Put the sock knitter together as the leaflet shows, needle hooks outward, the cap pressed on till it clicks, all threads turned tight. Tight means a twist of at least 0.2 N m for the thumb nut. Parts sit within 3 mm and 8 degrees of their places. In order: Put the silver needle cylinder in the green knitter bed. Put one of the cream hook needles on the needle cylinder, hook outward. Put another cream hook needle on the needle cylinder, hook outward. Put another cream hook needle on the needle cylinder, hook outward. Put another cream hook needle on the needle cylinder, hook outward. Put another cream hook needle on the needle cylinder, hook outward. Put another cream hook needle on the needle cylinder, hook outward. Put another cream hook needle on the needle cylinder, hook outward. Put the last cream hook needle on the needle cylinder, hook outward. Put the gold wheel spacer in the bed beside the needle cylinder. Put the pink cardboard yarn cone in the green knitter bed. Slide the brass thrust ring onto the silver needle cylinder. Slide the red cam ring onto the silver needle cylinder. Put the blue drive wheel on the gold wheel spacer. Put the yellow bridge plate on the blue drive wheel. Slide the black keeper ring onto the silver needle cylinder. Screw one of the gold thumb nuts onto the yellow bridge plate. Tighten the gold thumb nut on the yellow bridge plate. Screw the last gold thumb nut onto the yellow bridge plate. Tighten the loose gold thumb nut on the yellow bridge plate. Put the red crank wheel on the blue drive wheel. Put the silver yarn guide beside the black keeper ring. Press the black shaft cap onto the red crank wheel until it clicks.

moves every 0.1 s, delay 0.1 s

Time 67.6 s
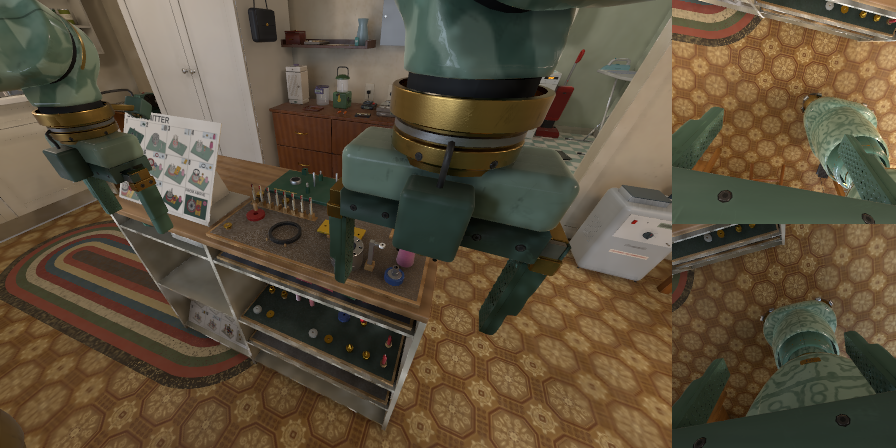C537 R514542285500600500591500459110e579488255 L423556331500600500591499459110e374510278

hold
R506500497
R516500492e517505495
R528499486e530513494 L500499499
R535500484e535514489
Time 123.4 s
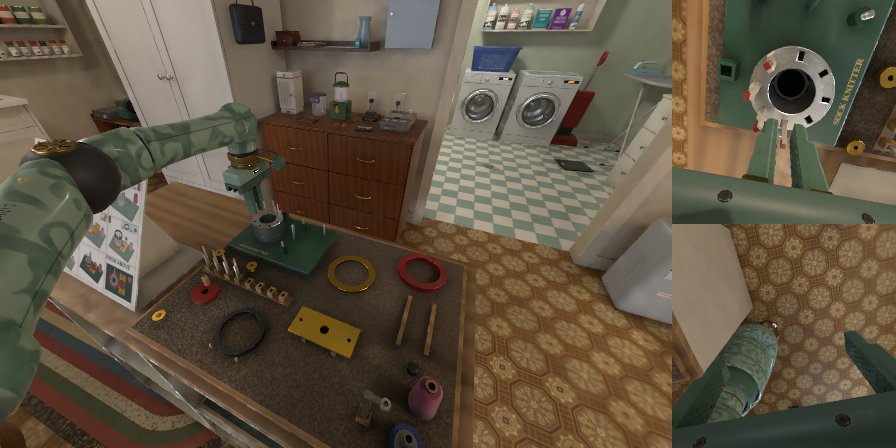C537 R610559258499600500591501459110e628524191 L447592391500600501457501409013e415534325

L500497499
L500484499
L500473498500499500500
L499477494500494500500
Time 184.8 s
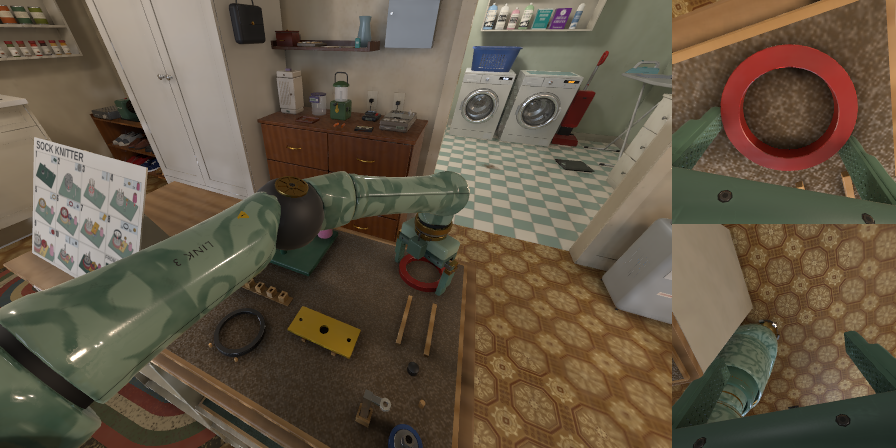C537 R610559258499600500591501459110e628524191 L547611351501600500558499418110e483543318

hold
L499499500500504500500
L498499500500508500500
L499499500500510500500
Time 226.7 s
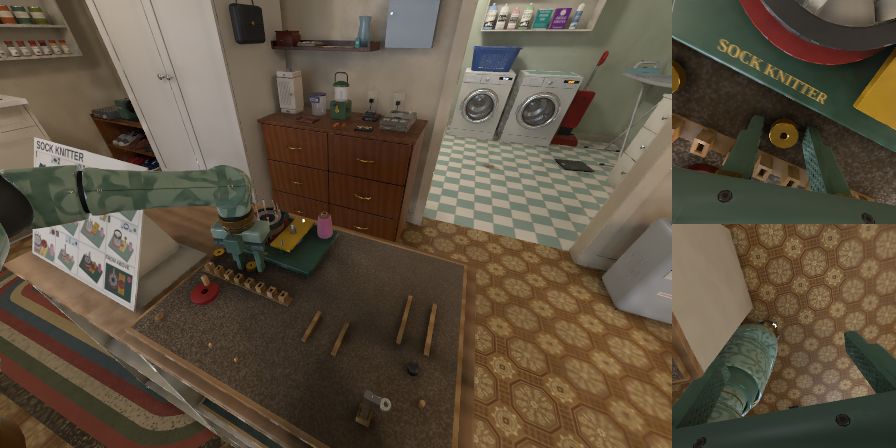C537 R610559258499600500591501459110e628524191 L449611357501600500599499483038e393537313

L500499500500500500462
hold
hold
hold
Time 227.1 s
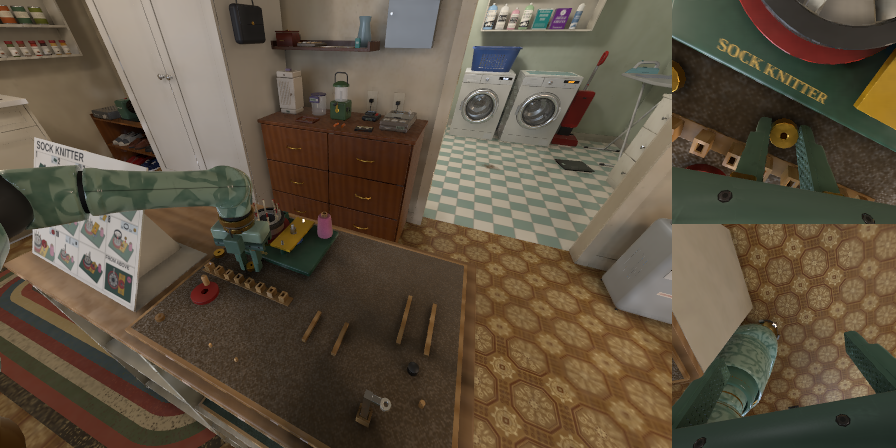C537 R610559258499600500591501459110e628524191 L449611357501600500599499483025e393537313

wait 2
L500493500
L500485500500498500500
L504479501500490500500
L509477504500480500500
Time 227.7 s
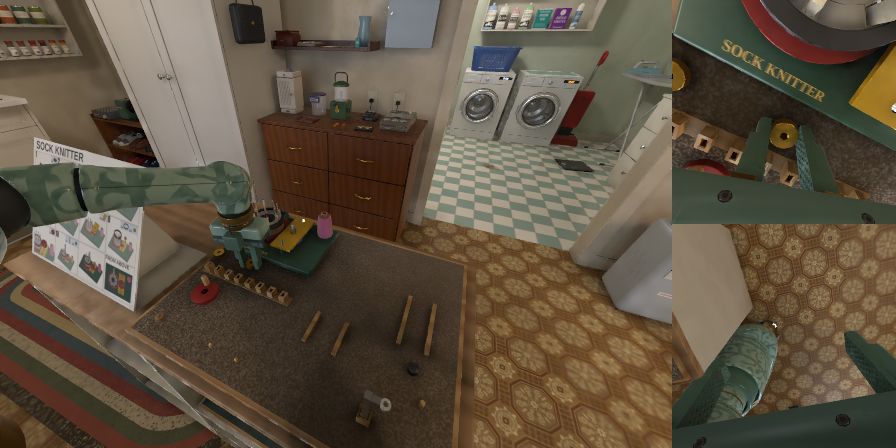C537 R610559258499600500591501459110e628524191 L449608357501600500599499484025e393536313

L513478507500471500500
L516481509500464500500
L517486510500462500500e517486510
L516490509500462500500e517486509
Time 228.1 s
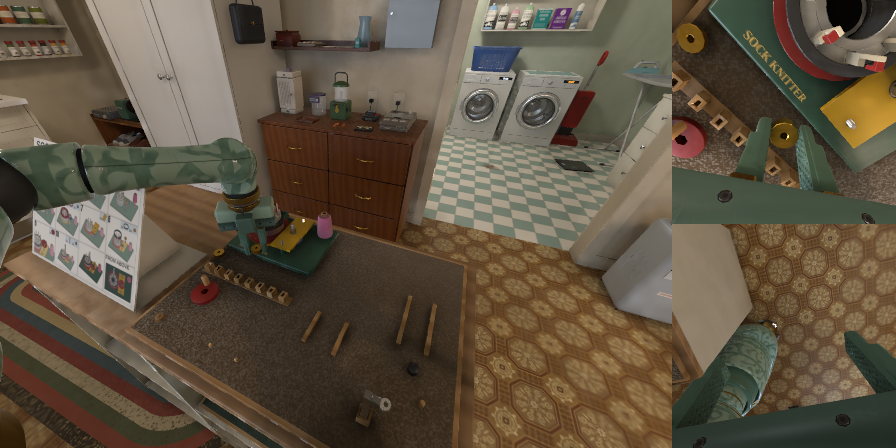C537 R610559258499600500591501459110e628524191 L455598361501600500594499534025e399530317

L516493509500461500500e518489509
L517496509500461500500e519491509
L516499509500464500500e518493508
L514500508501466500500e517492507
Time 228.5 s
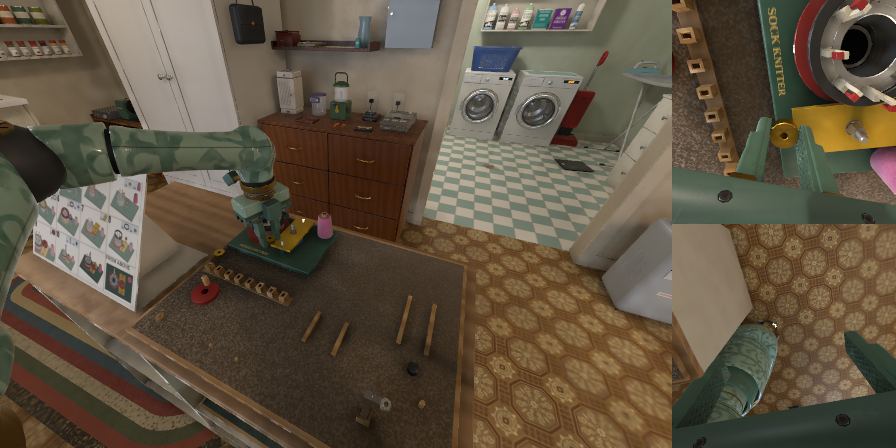C537 R610559258499600500591501459110e628524191 L463596365500600499559500581025e408526321

L510501506501475500500e511495504
L507501504500484499500
L503500501500492499500
hold
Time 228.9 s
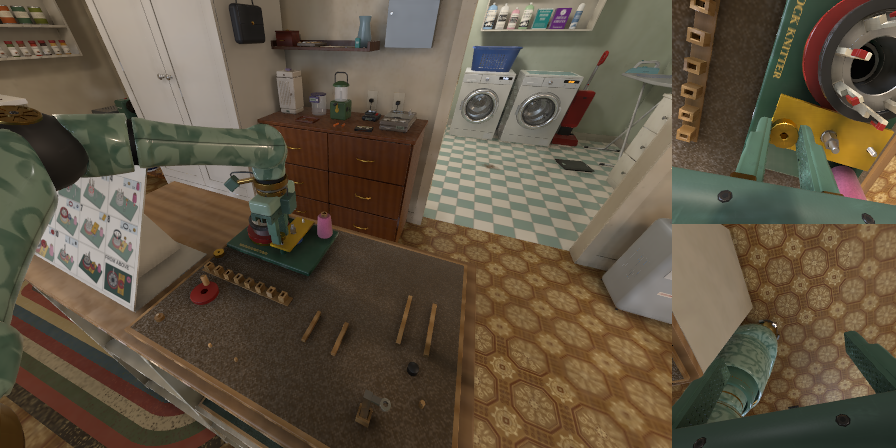C537 R610559258499600500591501459110e628524191 L467596367501600500530500595025e412524322

hold
hold
L500501500
L500503499500500501500
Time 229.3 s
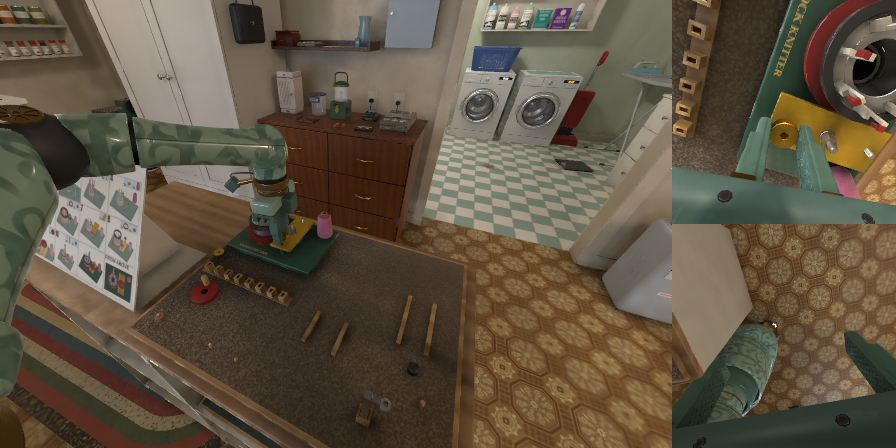C537 R610559258499600500591501459110e628524191 L467596367501600500528500596025e412524322

L500506499
L500507499
L500504500
hold
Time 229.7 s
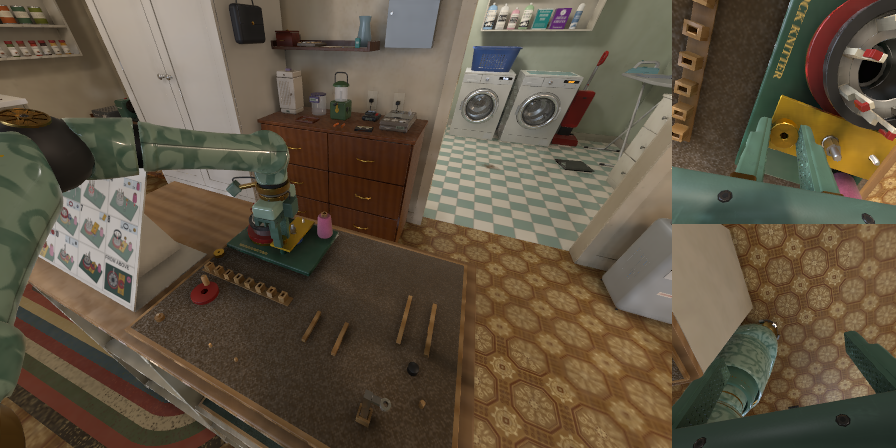C537 R610559258499600500591501459110e628524191 L467599367500600500528500596025e412525323

hold
hold
L500500500500524499500
L500500500500548499500
L500500500500555500500
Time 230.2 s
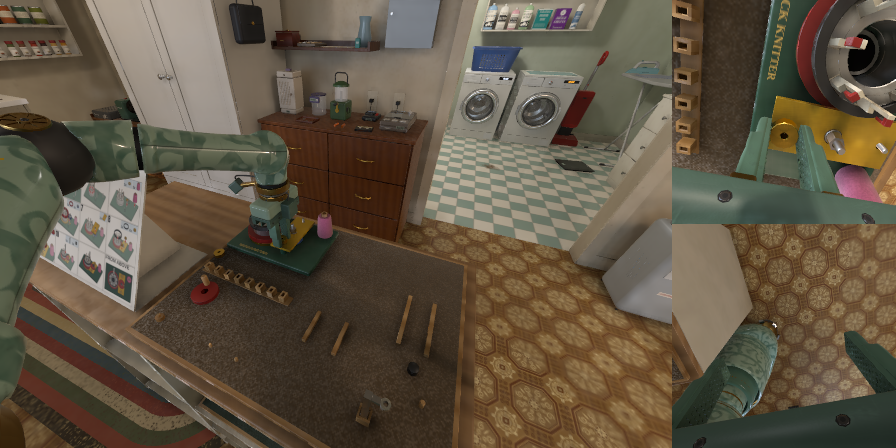C537 R610559258499600500591501459110e628524191 L467599367500600500551500586025e412526323

L500500500500556500500
L500500500500556500500
L500500500500556500500e497507499
L500500500500556500500
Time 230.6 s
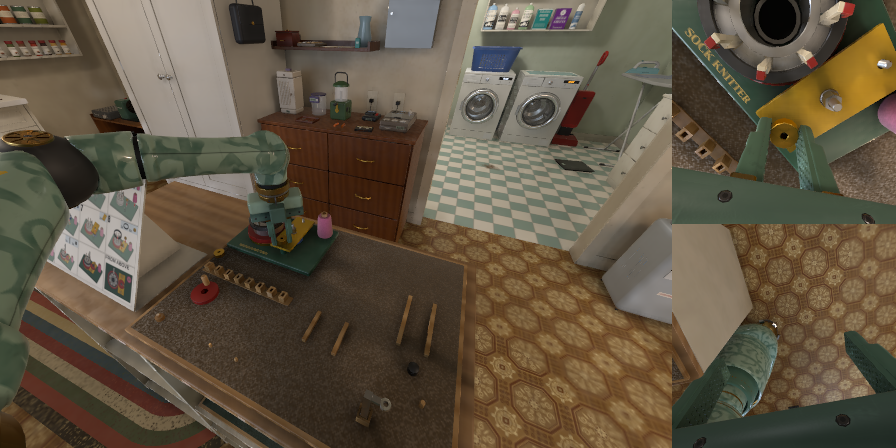C537 R610559258499600500591501459110e628524191 L467599367500600500599500517025e410531323

L500500500500555500500
L500500500500556500500
L500500500500556500500
L500500500500556500500
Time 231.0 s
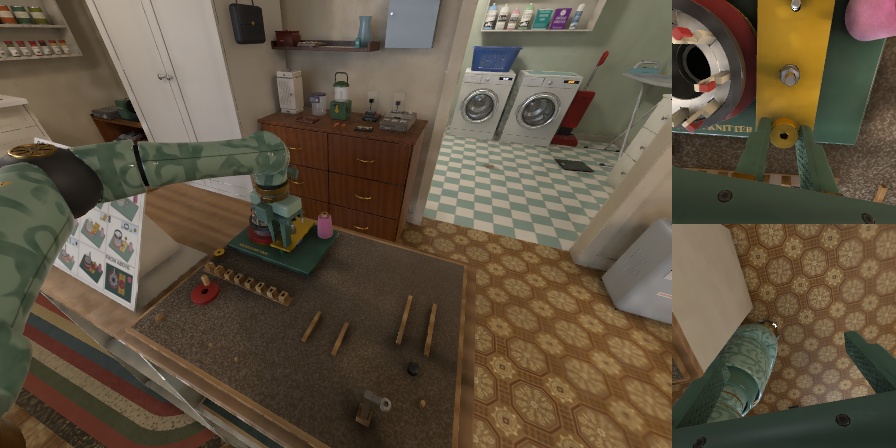C537 R610559258499600500591501459110e628524191 L467599367501600500570500429025e409536323

L500500500500556500500e500506500
L501500500500555500500
L501500500500555500500
L501500500500556500500
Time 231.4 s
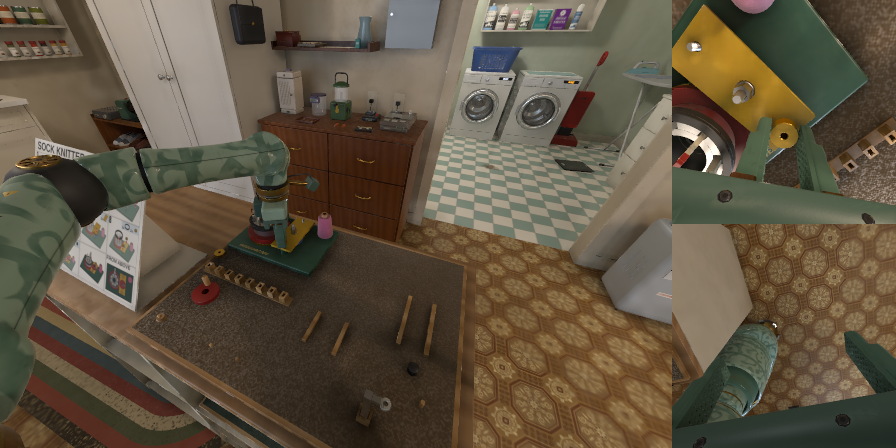C537 R610559258499600500591501459110e628524191 L467599368501600500492500400025e409539323

L501500500500556500500
L500500500500556500500
L500500499500556500500
L500500499500556500500e500505500
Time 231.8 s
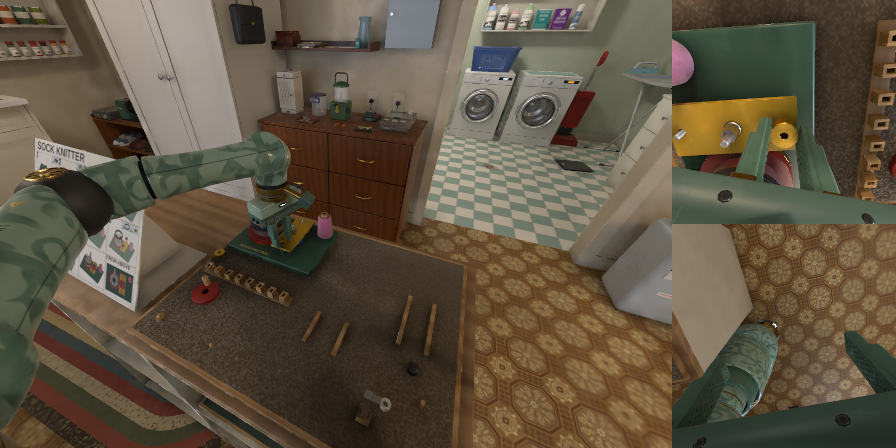C537 R610559258499600500591501459110e628524191 L467599368501600500426501433025e409543323

L501500499500555500500
L500500499500556500500
L500500499500555500500
L500500499500556500500
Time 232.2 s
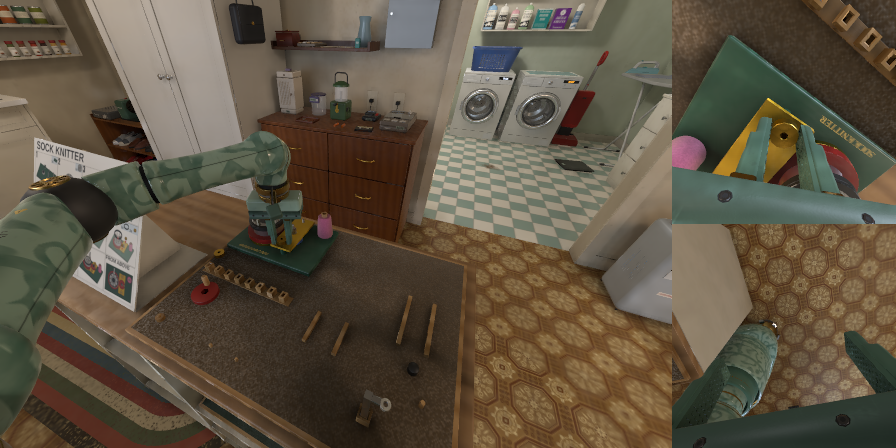C537 R610559258499600500591501459110e628524191 L467599367501600500403501522025e409546323

L500500499500556500500
L500500499500555500500
L500500499500551500500
L500500499500532500500
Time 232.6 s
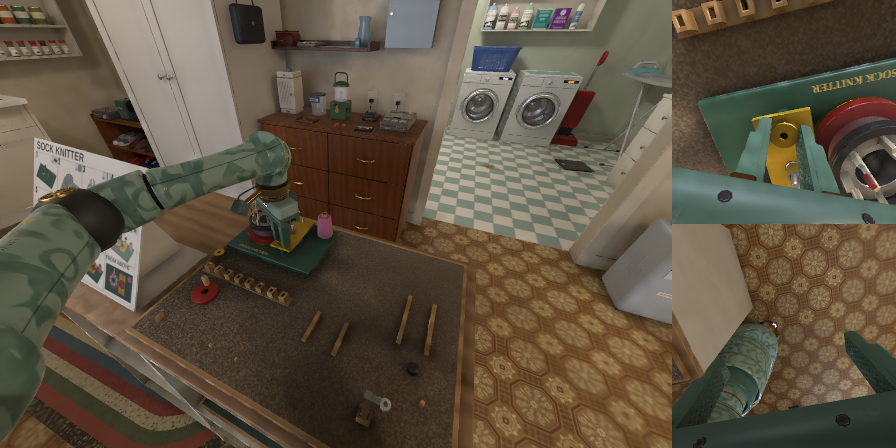C537 R610559258499600500591501459110e628524191 L467599367501600500444500583025e410549323

L500500499500511500500
hold
hold
L500500499500500500510
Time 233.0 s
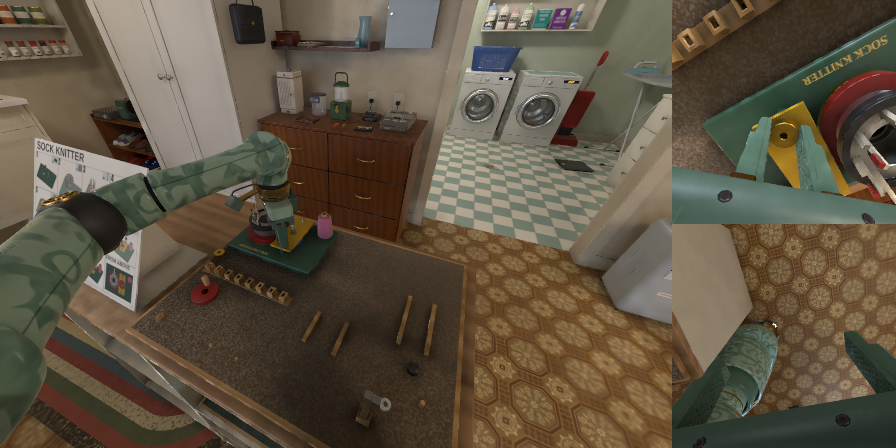C537 R610559258499600500591501459110e628524191 L467599367501600500460500592025e410551323

L500500499500500500507
hold
hold
L499499500500496500500
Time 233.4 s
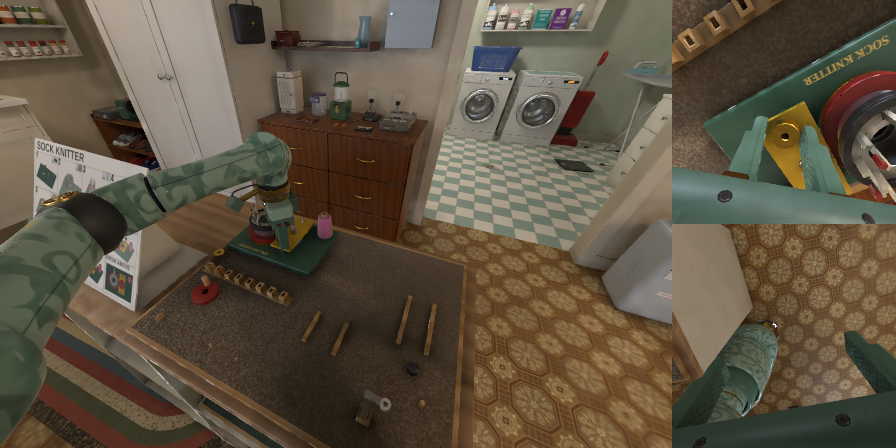C537 R610559258499600500591501459110e628524191 L467599367501600500460500592032e410551323

L499499500500476500500e498494500
L500499500500454500500
L500499500500445500500
L499500500500443500500
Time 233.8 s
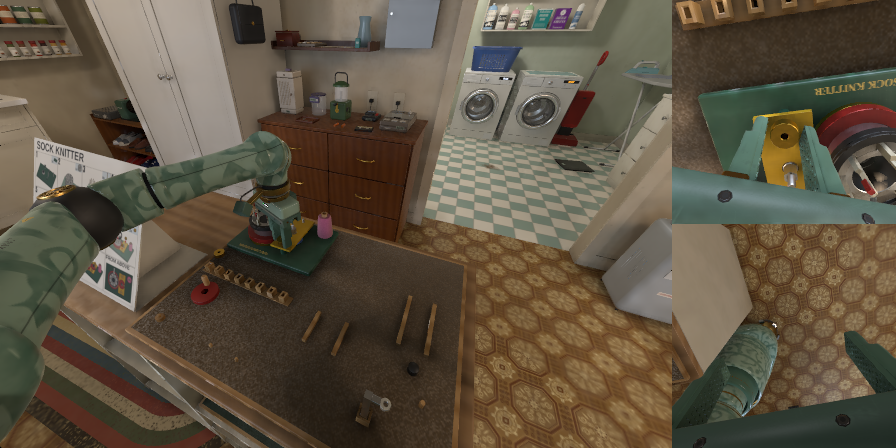C537 R610559258499600500591501459110e628524191 L467599367501600500423501563032e410549323

L499500500500443500500
L500499500500444500500
L500499499500444500500
L500499499500444500500e499489500
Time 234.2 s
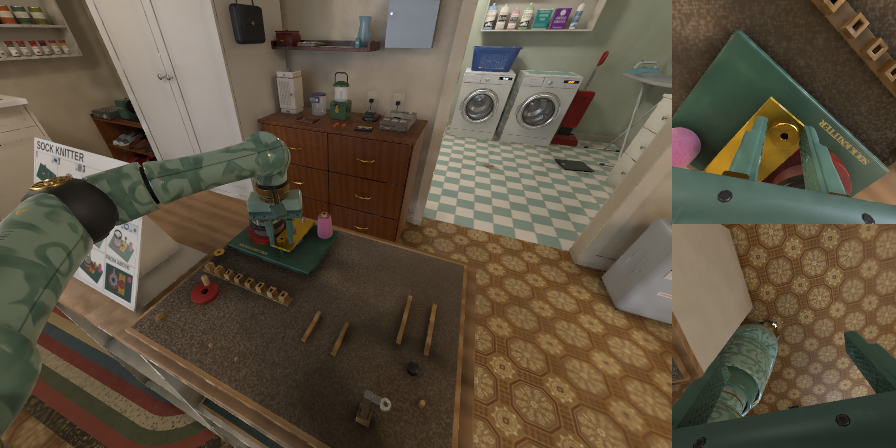C537 R610559258499600500591501459110e628524191 L467599367501600500404501471032e409545323

L500500499500443500500
L500499500500444500500
L500499500500444500500
L500499500500443500500
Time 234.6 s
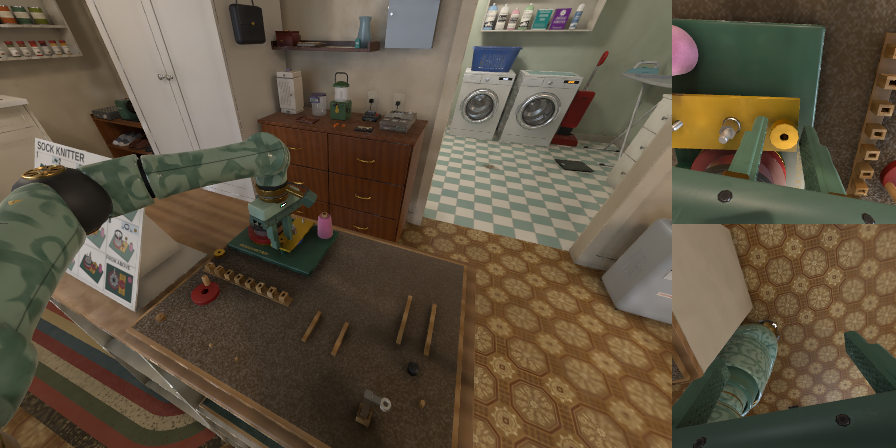C537 R610559258499600500591501459110e628524191 L467599368501600500461501408032e409541323

L500500499500443500500
L500500499500444500500
L500499499500444500500e502489501
L500499499500444500500
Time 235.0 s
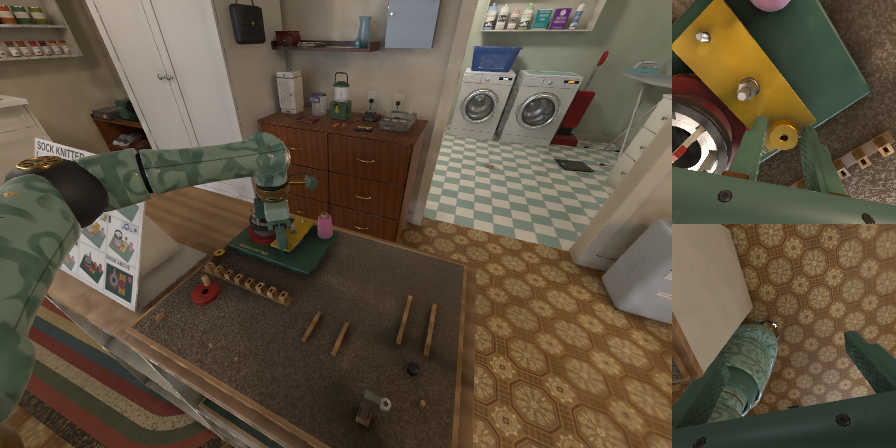C537 R610559258499600500591501459110e628524191 L467600367500600500545500411032e409537323

L500499500500443500500
L499500500499444500500
L499499500500443499500
L500499499500444500500
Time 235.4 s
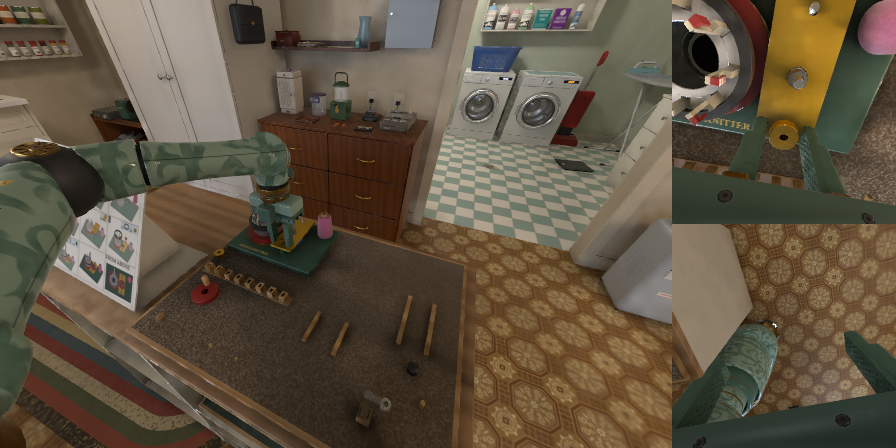C537 R610559258499600500591501459110e628524191 L467600367501600500597500477032e410534323

L500499499500444500500e503487500
L500499500500443500500
L500499500500443500500
L500500500500448500500
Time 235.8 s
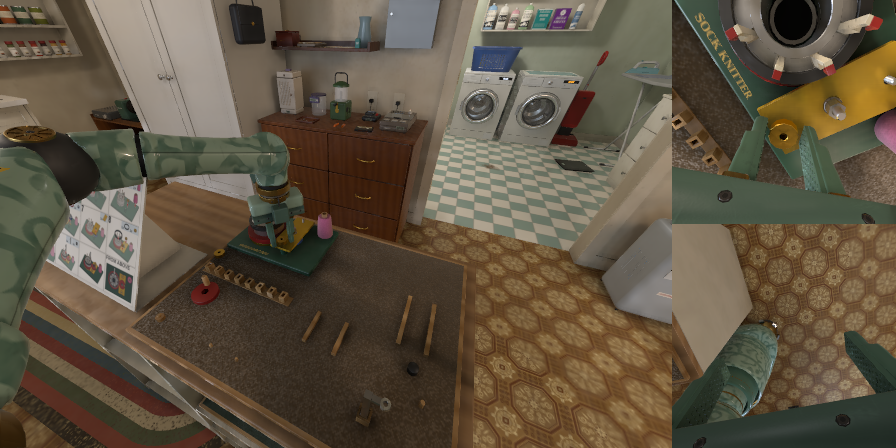C537 R610559258499600500591501459110e628524191 L467600368500600500580500560032e411529323

L500500499500468500500
L500499499501489500468
hold
hold
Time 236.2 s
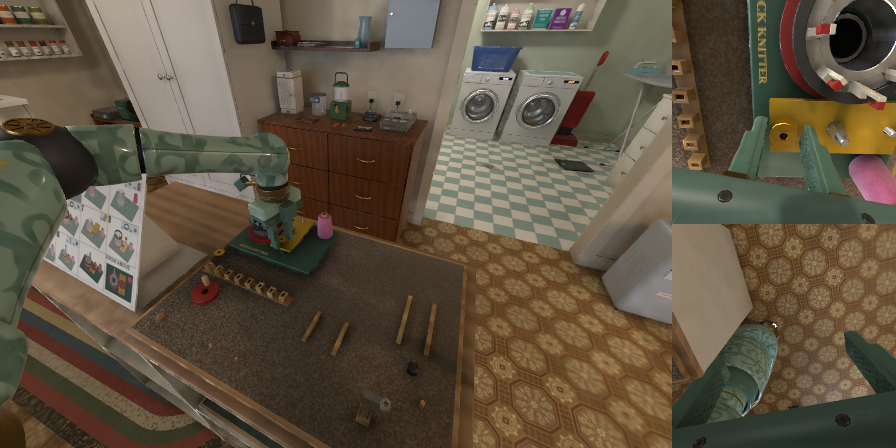C537 R610559258499600500591501459110e628524191 L467600367500600500559500581025e412528323

hold
L499499500500504500500
L500499500500524500500
L500499500500546500500
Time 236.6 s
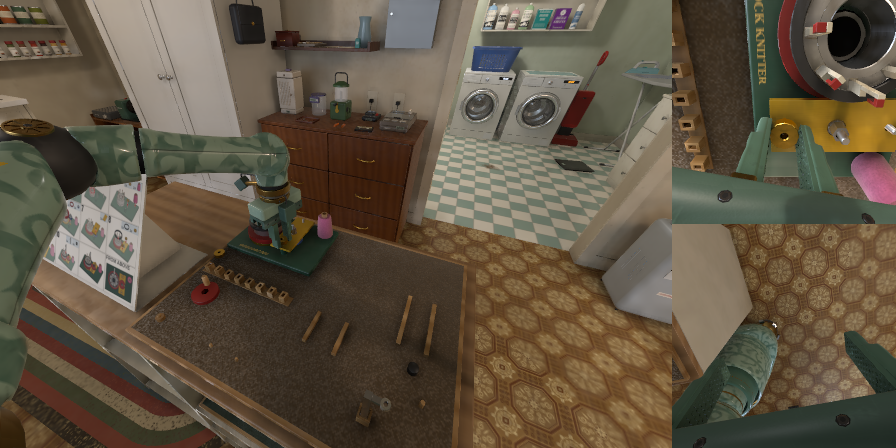C537 R610559258499600500591501459110e628524191 L467600367500600500565500576024e411528323

L500499500500555500500
L500499500500557500500
L500499500500557500500
L500499500500557500500
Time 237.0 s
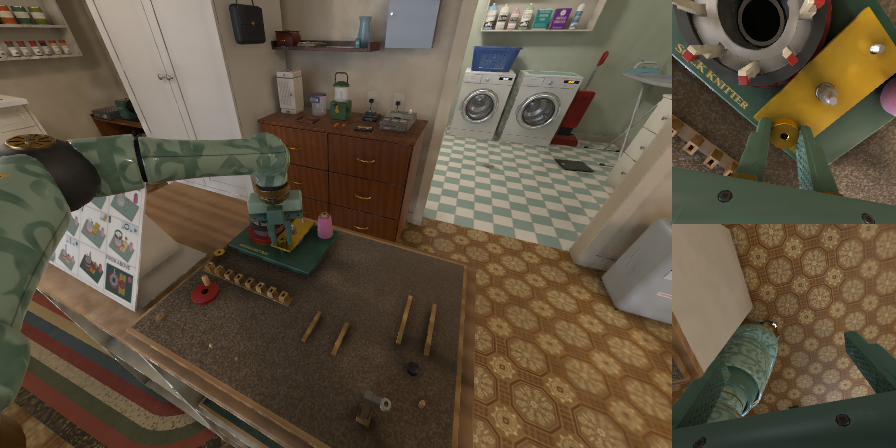C537 R610559258499600500591501459110e628524191 L467600367500600500600500503024e410532323

L500499500500557500500e499505500
L500499500500557500500
L501499500500556500500
L501499500500556500500
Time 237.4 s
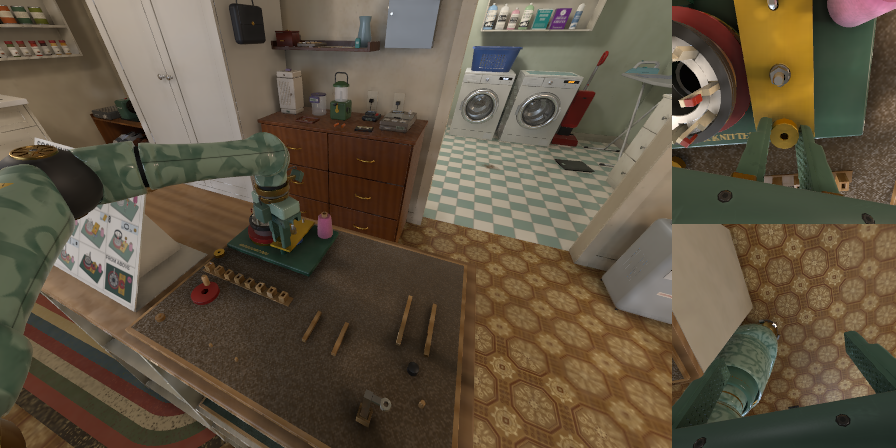C537 R610559258499600500591501459110e628524191 L467600367501600500566500425024e409535323

L501499500500557500500
L501499500500556500500
L500499500500557500500
L500499500500556500500
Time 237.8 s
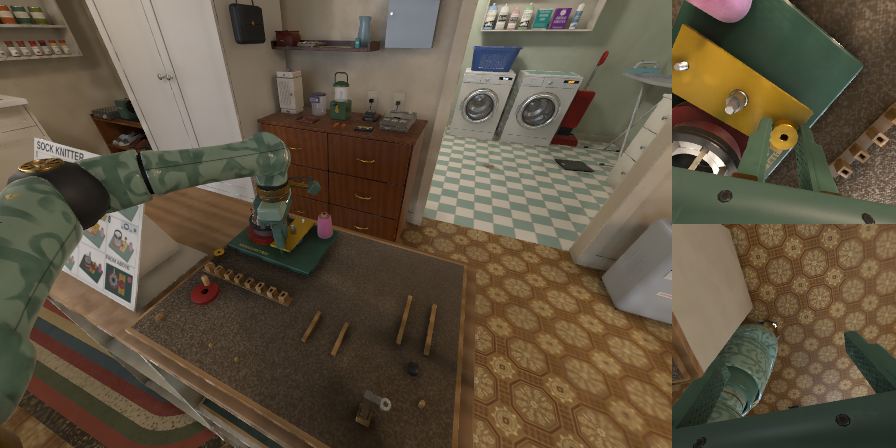C537 R610559258499600500591501459110e628524191 L467600367500600500485500401023e409539323

L500499500500556500500e500505500
L500499500500557500500
L500499500500556500500
L500499500500556500500
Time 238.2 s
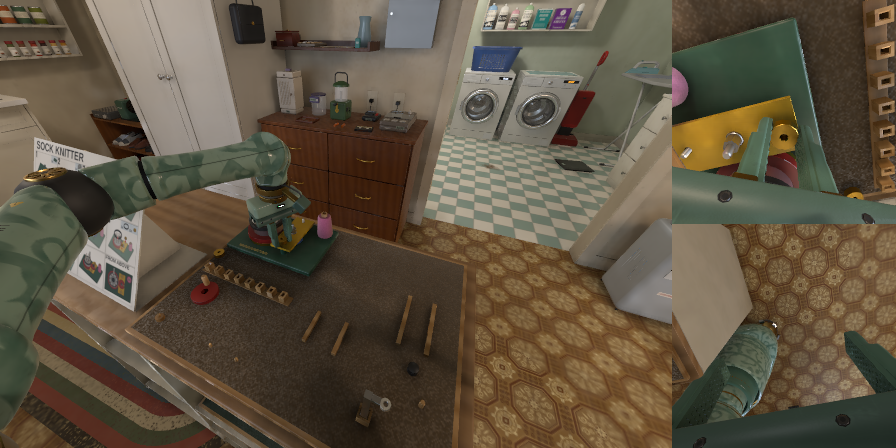C537 R610559258499600500591501459110e628524191 L467599367500600500409500458023e409544323

L500499500500557500500
L500499500500557500500
L500499500500556500500
L500499500500556500500e501505500
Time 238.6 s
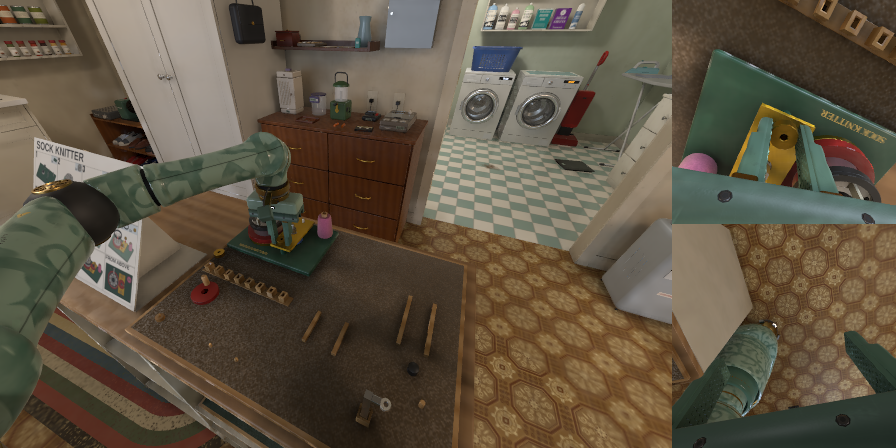C537 R610559258499600500591501459110e628524191 L467599367501600500409500542023e409548323

L500499500500557500500
L500499500500553500500
L500499500500532500500
L500499500500511500500
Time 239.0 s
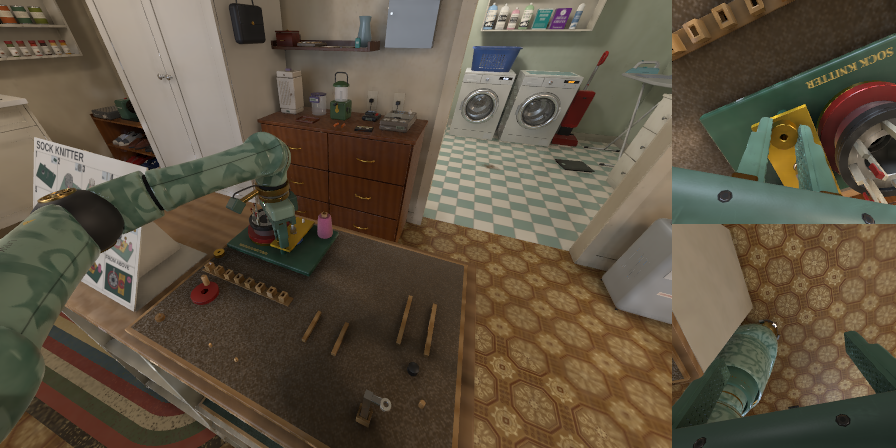C537 R610559258499600500591501459110e628524191 L467599367501600500458500591023e410550323

hold
hold
L500499500500499500510
L500499500500499500509
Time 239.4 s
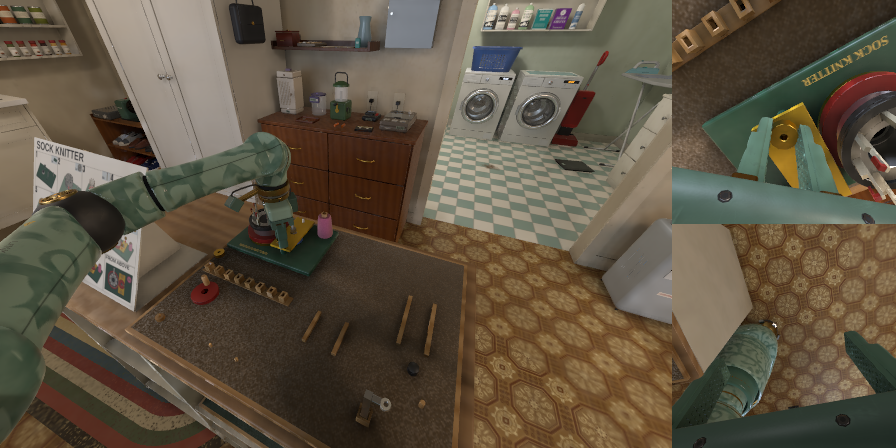C537 R610559258499600500591501459110e628524191 L467599367501600500460500592024e410550323

hold
L500500499
L500500499500496500500
L500500499500476500500
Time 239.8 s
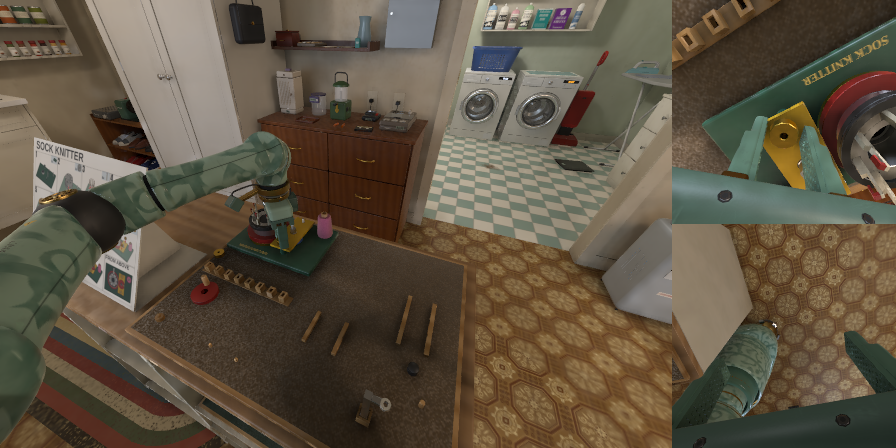C537 R610559258499600500591501459110e628524191 L467599367501600500459500591032e410550323

L500499500500454500500
L500499500500445500500
L499500499500444500500
L499500499500443500500
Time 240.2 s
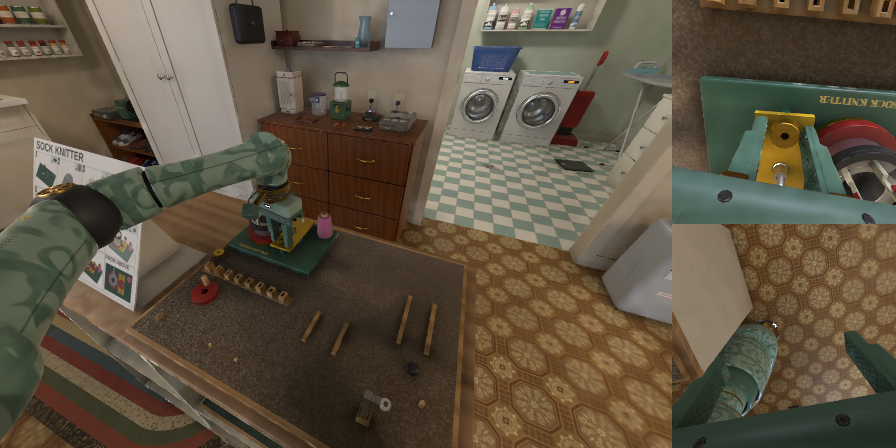C537 R610559258499600500591501459110e628524191 L467599367501600500406501535032e409547323

L500499500500443500500
L500499500500444500500e500489501
L500499500500443500500
L500499499500443500500
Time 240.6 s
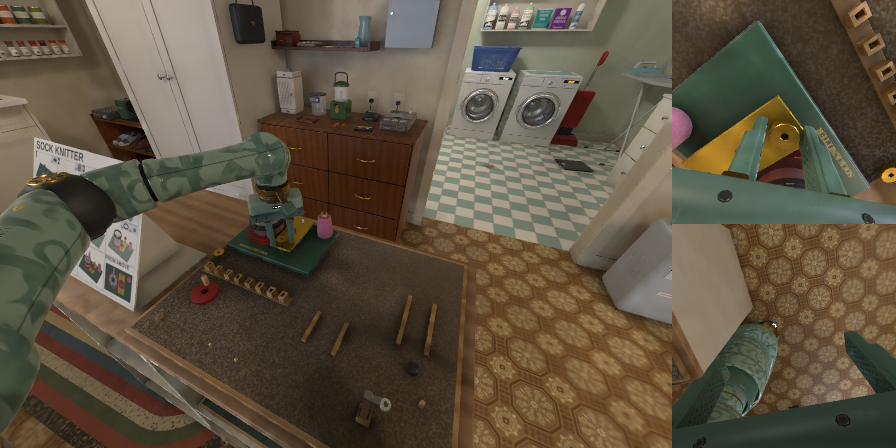C537 R610559258499600500591501459110e628524191 L467599367501600500408501461032e409544323

L500499499500444500500
L500499499500445500500
L500499500500443500500
L500500500500443500500
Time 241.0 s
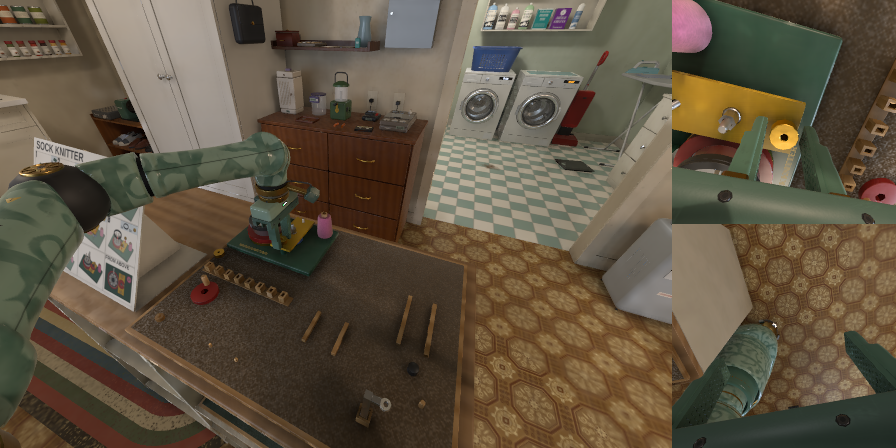C537 R610559258499600500591501459110e628524191 L467599367501600500482501402032e409540323

L500500499500444500500e502490501
L500499499500444500500
L500499500500443500500
L499500500500444500500
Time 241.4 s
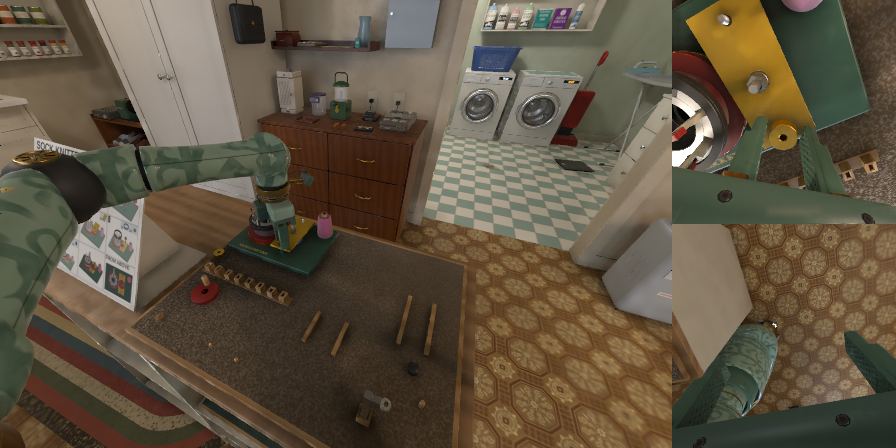C537 R610559258499600500591501459110e628524191 L467600367500600500555500416032e409537323

L499499500500444500500
L500499499500444499500
L500499499500444499500e502489500
L500499500500444500500
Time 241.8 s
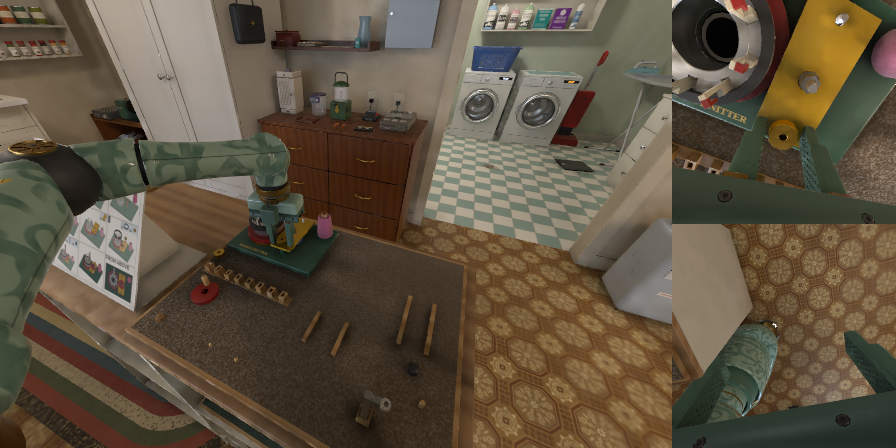C537 R610559258499600500591501459110e628524191 L467600367501600500599499488032e410534323

L500499500500443500500
L500500499500444500500
L500500499500448500500
L499499500500467500500
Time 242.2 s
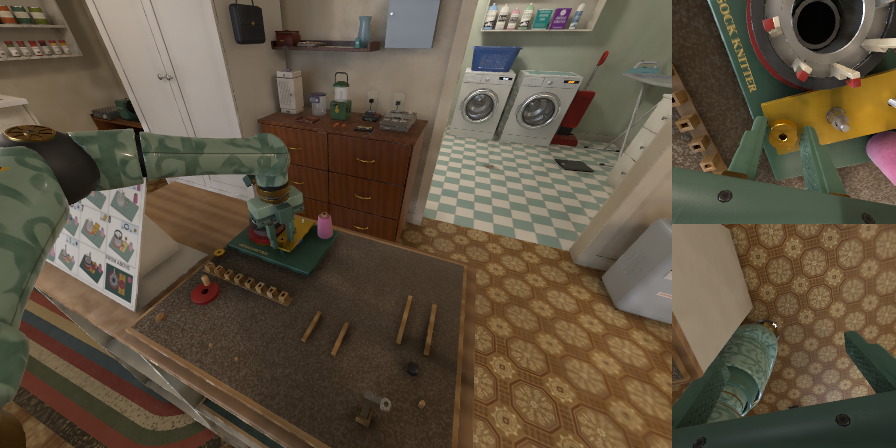C537 R610559258499600500591501459110e628524191 L467600367500600500573500568032e411530323

L499499500500490500468
hold
hold
hold
L500499500500504500500
